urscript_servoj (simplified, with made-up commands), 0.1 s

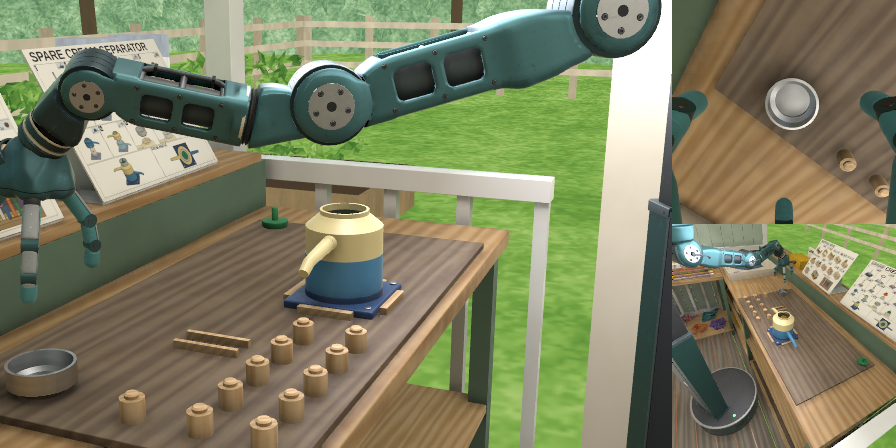R joints 1 67 36 -18 -59 -155, 760 -47 173, 11 -5 -99, -91 39 -12, 140, tips 0 -79 153, 68 39 153, -67 39 153. Torso joints 680. Base. Camera 546 991 491, -14 -96 -26, -99 15 0
servoj([0.0158, 1.1610, 0.6309, -0.3228, -1.0372, -2.7028])
rq_move(13)
set_thumb([0.000, -0.079, 0.153])
set_index([0.068, 0.039, 0.153])
set_middle([-0.067, 0.039, 0.153])
set_torso([0.680])
set_base([0.000, 0.000, 0.0000])

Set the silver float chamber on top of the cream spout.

servoj([0.0157, 1.1659, 0.6425, -0.3203, -1.0528, -2.7089])
set_index([0.067, 0.039, 0.153])
set_torso([0.652])
